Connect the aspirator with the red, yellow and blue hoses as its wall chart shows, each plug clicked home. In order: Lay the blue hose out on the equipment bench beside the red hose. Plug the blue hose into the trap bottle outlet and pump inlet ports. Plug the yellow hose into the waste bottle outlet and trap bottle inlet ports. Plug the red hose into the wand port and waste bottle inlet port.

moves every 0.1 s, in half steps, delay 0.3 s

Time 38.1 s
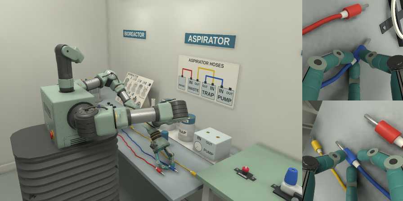C519 R529673491544570444456571555023t500480647i517507646m483508646e530592472 L447674609451571550450430551011t500521647i510499644m490498644e432590613

Ri502510502m496510502
Ri502511502
Rm496510502
Rm496511503
Ri503511503
Ri503512503m496511503
hold
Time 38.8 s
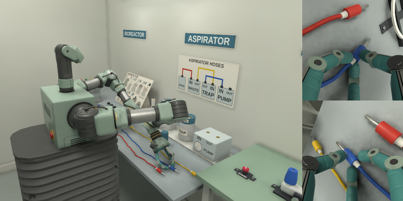C519 R529673491544570444457571555023t500480647i517509646m483509646e530592472 L447674609451571550450430551011t500521647i510498644m490497644e432590613

Ri492497501m508497501
Ri481490492m519490492
hold
Ri488495494m511495495
Ri488498495m511499496
Ri487497495m511500496
Ri486496494
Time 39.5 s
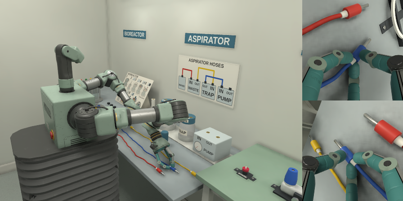C519 R529674491544571444456571555012t500479647i510502645m490502645e530593472 L447674609451571550450429551011t500521647i510498644m490497644e432590613

hold
hold
hold
R499482498505500503500 L499484498498500497500
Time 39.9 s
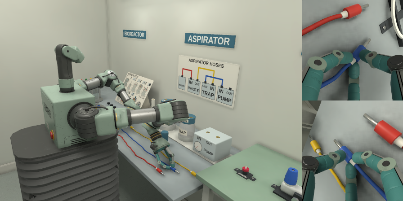C519 R529674491544571444456571555012t500479647i509502646m489503646e530593472 L447674609451571550450430551011t500521647i510498644m490497644e432590613

R497464500511500507500 L499464498492500493500
R497432500517500512500 L500432497486500486500
R497404500525500519500 L499404496478500479500
R497374500531500524500 L499374496472500471500
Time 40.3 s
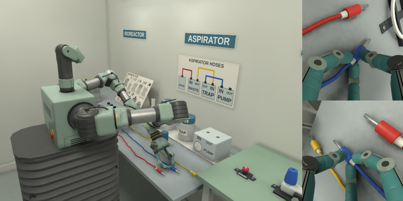C519 R529672491543572446455569557012t500479647i509502646m489503646e530591470 L447672609451572549450431552011t500521647i510498644m490497644e431588614

R496354501538500529500 L501354494467500468500e384410533
R497346500543502532500 L504346486463498463500e377418528
R499352496548504536500 L513352477461496460500
R505366491555508538500 L523366459456492453500
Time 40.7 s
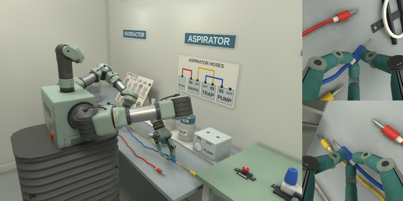C519 R529655492533585458448553567012t500479647i509502646m489503646e531580454 L448655608463585538441447560011t500521647i510498644m490497644e416576620

R510382484559514540500 L537382443454488447500
R514400479565518541500 L549398426450486443500
R516412475569524542500 L557412414450482440500
R520424477569526540500 L564424409450482440500
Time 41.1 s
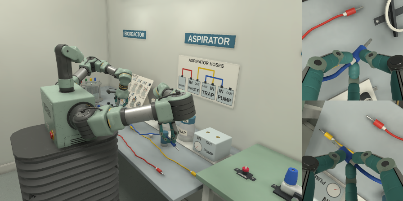C519 R528633491513598485443520580012t500479647i509502646m489503646e528574430 L452633602485598515429479567011t500521647i510498644m490497644e398568623

R524434486565528538500 L573432412453480443500
R535450503558528531500 L588442421460480450500e518536506
R544466521549530523500 L606454432467478458500e547526499
R558486541537532514500 L625468442477476467500e575512489
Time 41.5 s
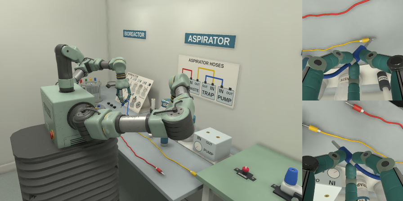C519 R531620489491597523455475586012t500479647i509502646m489503646e522582409 L463619587519598489423522560011t500521647i510498644m490497644e391574626

R566498558529536508500 L638480452485474474500
R572508568522536505500 L646486459490474477500
R572510573521536504500 L650488461492474481500e621522463
R572510573520536502500e521514542 L651488463492474481500e638564455
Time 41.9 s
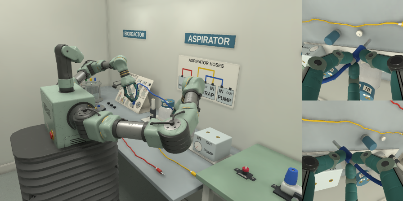C519 R540616495487587548474451583012t500479647i509502646m489503646e521587406 L483613576541589478423546544011t500521647i510498644m490497644e401577625

R572510573520538502500 L651488463494474482500e646594443
R574510574520538502500 L650490464494472482500e644604430
R574512574520536502500 L648490465494472482500e632588419
R575512573518532501500 L643494474494474482500
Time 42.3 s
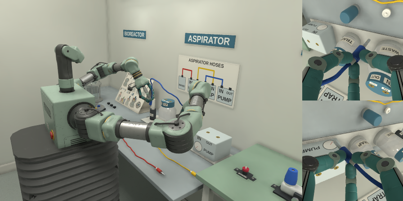C519 R552618507496581559493441580011t500479647i509502646m489503646e525590412 L509611570552583481423556531011t500521647i510498644m490497644e423584618

R577512572516528500500 L637496486495478484500
R580516572510522500500 L623504508497484487500
R580520569507516499500 L612512526
R578520563 L593516541501494494500
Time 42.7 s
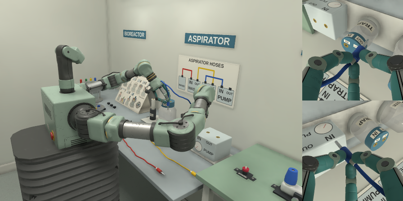C519 R566620520507574567508433574011t500479647i509502646m489503646e528593420 L534610565562577486425564517011t500521647i510498644m490497644e442595605

R570518554 L577516546
R555514541 L555514541
R537508527 L536508530502500499500
R517502515 L518502516
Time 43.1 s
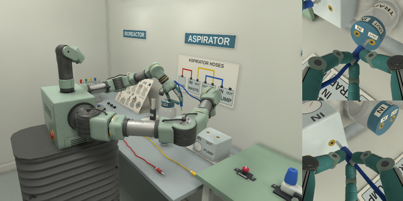C519 R579624530511572568513431571011t500479647i509502646m489503646e532595434 L551613570565575488426566513011t500521647i510498644m490497644e451596596

R505498506
hold
hold
hold
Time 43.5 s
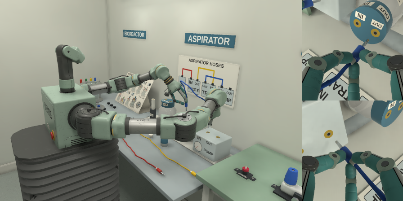C519 R585625534511572568513431571011t500479647i509502646m489503646e532595441 L557614574565575489426566513011t500521647i510498644m490497644e453595593

hold
hold
R494496502 L494496502
hold
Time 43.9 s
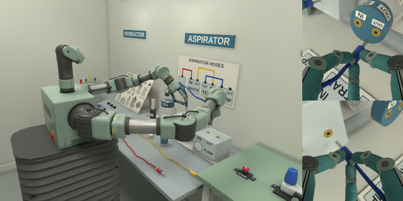C519 R585625534511572568513431571011t500479647i509502646m489503646e532595441 L557614574565575489426566513011t500521647i510498644m490497644e453595593

hold
hold
hold
hold
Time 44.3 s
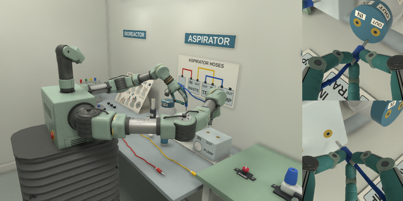C519 R585625534511572568513431571011t500479647i509502646m489503646e532595441 L557614575565575489426566513011t500521647i510498644m490497644e453595593

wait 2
R496500501498500501500 L497502500500500503500
R497504500495500504500 L498508501499500506500
R498510501489500506500 L500516500500500510500
R498516501488500507500 L500520500500500513500
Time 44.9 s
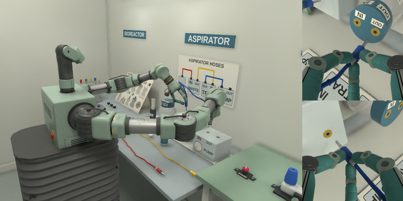C519 R584625534511572568513431571011t500479647i509502646m489503646e532595441 L557614575565575489426566513011t500521647i510498644m490497644e453595593

R497518502487500506500 L500522500500500513500
R497520500489500506500 L498522501500500510500
R497518500492500503500 L497520500
R496516501 L497518500
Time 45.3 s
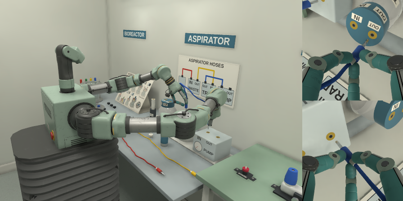C519 R585628534509576564516436575011t500479647i509502646m489503646e533594444 L557618575560579489422561513011t500521647i510498644m490497644e455594590

R496514501 L496514498
R497510500 L494510499
L494504499
R496500498
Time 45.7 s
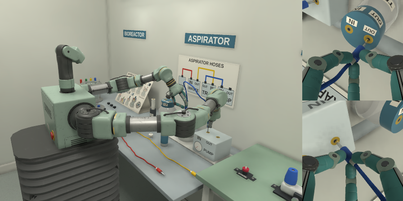C519 R585632534507579561517438577011t500479647i509502646m489503646e533595446 L557621575558581489421559513011t500521647i510498644m490497644e456595590

hold
hold
R496496501
hold
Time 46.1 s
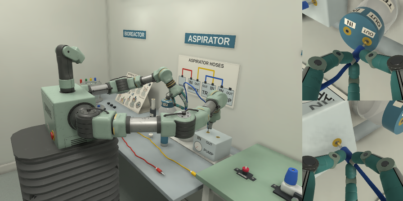C519 R585633534507579561517438577011t500479647i509502646m489503646e533595446 L557622575558581489421559513011t500521647i510498644m490497644e456596590

hold
R496508501 L497510500
R494522499 L497522500
R494534499 L496536501
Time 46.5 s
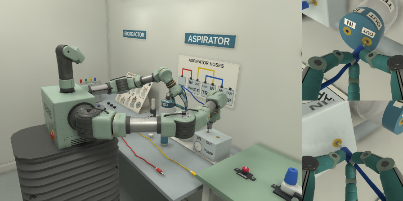C519 R585633534507579561517438577011t500479647i509502646m489503646e533595446 L557622575558581489421559513011t500521647i510498644m490497644e456596590

R496538498 L496540501
R496546498 L494548502
R497552500m512497494 L496548501500500503500
R498554497 L496556501
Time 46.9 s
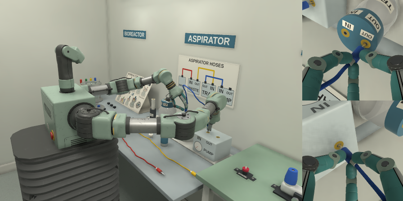C519 R585636534508578562516438576012t500480647i509502646m489504646e533598446 L557626574559580489421560514012t500521647i510496644m490496644e455599590

R499562498m512495494 L497562502
R499564498 L500558503
R497554500 L498558501
R497558500 L500560500
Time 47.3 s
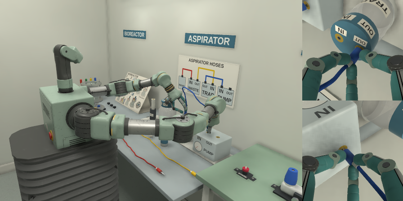C519 R584640534508577563516437576014t500480647i508506646m488509646e533601445 L556630575560580489422561514014t500521647i509493644m490492644e455602591

R498558501 L503562500
R500558503
R501554504 L506556501
R502536506 L508538501
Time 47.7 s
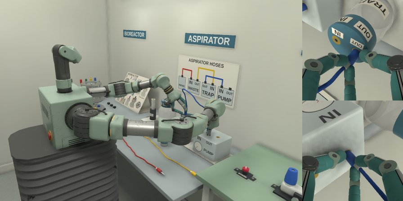C519 R584641533509576564515435575018t500479647i507510646m487513646e532602444 L555631575561578489423562514019t500521647i509488644m489487645e454604592

R502516509 L510518500
R503494510 L513496500
R501478512 L512480499
R498478507 L506480498
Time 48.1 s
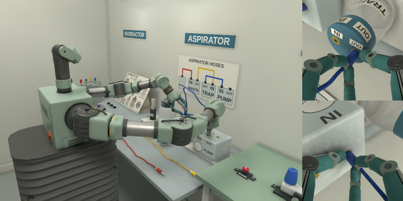C519 R584641533509576564516436575018t500479647i507510646m487513646e532602444 L555631575561579489423562514018t500521647i509488644m489487645e454604592

Ri488495494m512496495 Li487503495m511503495
R494486499i487499494m512499495 Li487499495m511500496
Rm512500495 Lm511498496
hold
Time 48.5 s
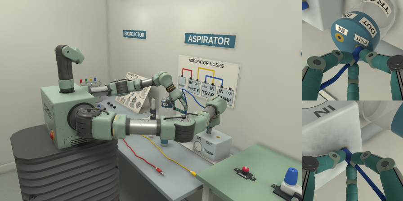C519 R585639535507579561517438577012t500479647i508501645m488504646e533599446 L557629575558581489420559513011t500521647i510498644m491497644e456600590

Ri487499494 Lm512499495
R495486497i511511502m493507501 L493490501i509491503m490492503
R494482492i513513502m492509501 L490484500i511489503m489490503
R492474483i514514501m491509501 L481474502i512488503m488490503
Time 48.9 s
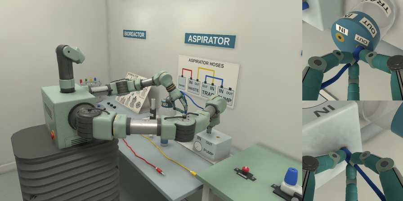C519 R585639534507579561517439577011t500480647i508501645m488504646e533599446 L557629575557581489420559514011t500521647i510498644m490497644e455600590

R493470475i506504500m496503500 L472468504i505497501m496497501
R490460465494498499500i500499500m500499500 L461460508502502503500i499501500m501501500
R483454455489494499500i497497500 L445458510505506509500i497503499
R468458446476488499500 L421470513509512521500m502502499
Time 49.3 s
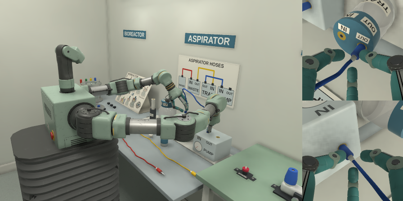C519 R584636532507578562517438577030t500480647i521513646m481513647e533597444 L555625575558581489420559514030t500521647i521487647m479487647e454598592

R453468440463480498500m501499500 L401490514512520534500
R438482434446472496500 L383514516518528549500
R427494433433464496500 L367536518523536561500
R418508432424460494500 L358552520529540569500
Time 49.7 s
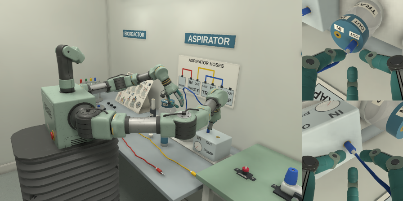C519 R581629524505584553512446584026t500479647i518511646m482511647e532591439 L544621577550586490416551520026t500521647i518489647m482489647e450593597

R417520433417458491500 L355560523532542574500
R418536432413456487500 L357566526540544573500
R420550433412456482500e489444557 L360570526545546574500
R424564435413456477500 L365576529551546572500
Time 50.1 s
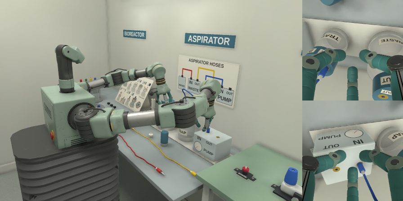C519 R569631512501598518491482598025t500479647i518511646m482510647e531579442 L522628580515599497411515544025t500521647i518489647m482490646e446584600

R426574438416456474500 L370580529553546568500
R434582445423460474500 L381584527553542560500
R442586452432464475500 L397588525549538553500
R452586461447470478500 L418586519541530542500
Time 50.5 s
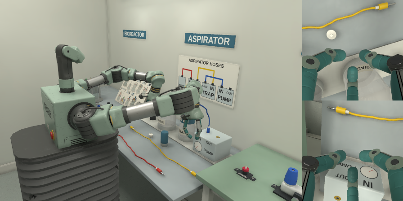C519 R557640500514595471468532589025t500479647i518510646m482510647e529571450 L499640585478594524429467562025t500521647i518489647m482490646e447578598

R462580471461478482500 L437582514532524531500
R474568480474484487500 L458568508522516521500
R483550488483490491500 L471550505514510512500
R489530493489494493500 L484530502508506507500e511532494
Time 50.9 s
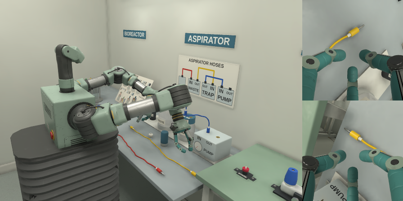C519 R549654492533577446460564566025t500479647i518510646m482510647e528574462 L484654590462577552454436561025t500521647i518489647m482490646e451581594

R493514498
hold
L497500500
hold
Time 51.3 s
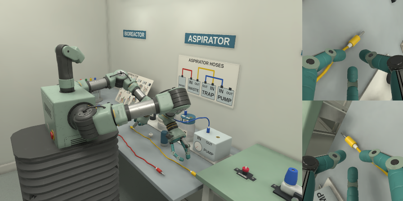C519 R547661490539571442460571559025t500479647i518510646m482510647e529578467 L480661590461571559461429559025t500521647i518489647m482490646e453586592

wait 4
L500498500
hold
hold
L497498500
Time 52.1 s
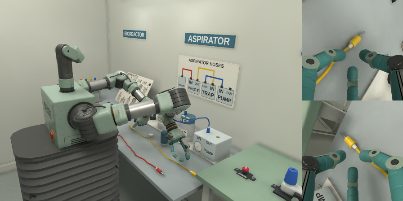C519 R547661490540571442460571559025t500479647i518510646m482510647e529578468 L480661590461571559461429559025t500521647i518489647m482490646e453586593

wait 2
R504506492 L491506507
R511516481 L485514517
R521530468 L477526529
R528538461 L471534538
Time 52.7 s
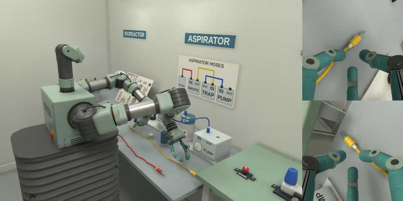C519 R547661490540571442460571559025t500479647i518511646m482510647e529578467 L480662590461571559461429559025t500521647i518489647m482490646e453586593

R529542459 L470538539
R524542463 L473538537
R517536474 L481534525502500499500
R509528485500500500500 L487528516
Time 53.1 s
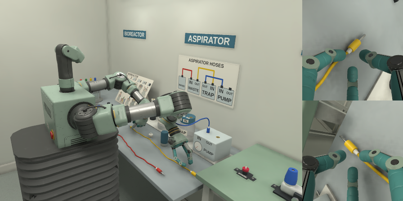C519 R552667485539571441460571559025t500479647i518510646m482510647e530582463 L476667596461571559461429559025t500521647i518489647m482490646e450590597

R504520492 L492522506
R501514494 L494514505
L497508502
hold
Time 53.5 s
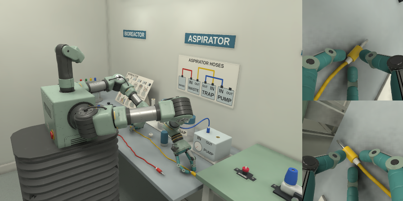C519 R554673481539571441460571559025t500479647i518510646m482510646e531586461 L474672599461571559460429559025t500521647i518489647m482490646e448594599

R499504498m499503501
Ri501503501
Ri502504502m499504502 Li501497501m499498501
Ri502505502m498505502 Lm499497502
Rm498506502 Li482509494m518509494
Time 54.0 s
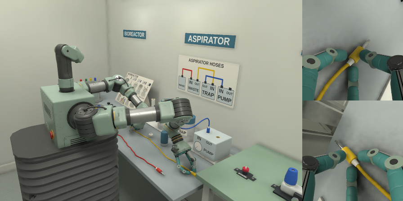C519 R554674481539571442461571559022t500479647i517507645m483507646e531587461 L474673599461571559460429558023t500521647i517492646m483492646e448595599

Ri502506502 Li481509492m519509492
Ri502507502m497507502 Li484508493
Li489503495m511503495
Ri502508502m497508502 Li489501495m511501495
Ri502508503
